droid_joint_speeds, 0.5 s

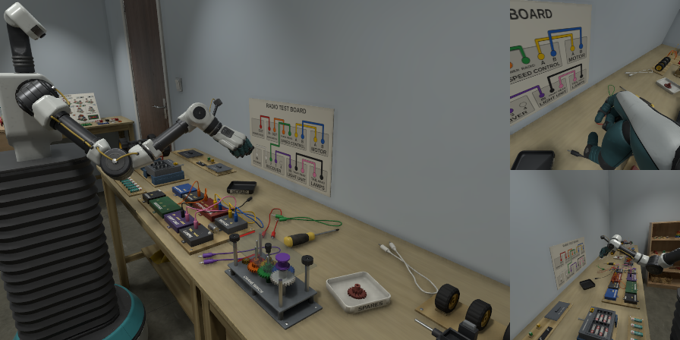R joints 35 34 86 13 -77 68, 607 -496 202, 46 24 -86, 46 -89 0, 8, tips 18 30 107, 18 64 108, 6 44 74, -10 40 66, -21 39 59. Torso joints 341. Base. Camera -31 -1528 533, 53 79 -31, 83 -56 -3

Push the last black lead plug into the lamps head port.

[-0.23, -0.12, -0.22, -0.13, 0.44, 0.07, 0.91, 0.000, 0.000, 0.000, 0.000, 0.000, 0.000, 0.000, 0.000, 0.000, 0.000, 0.000, 0.000, 0.000, 0.000, 0.000, 0.000, 0.000, 0.000, 0.000]
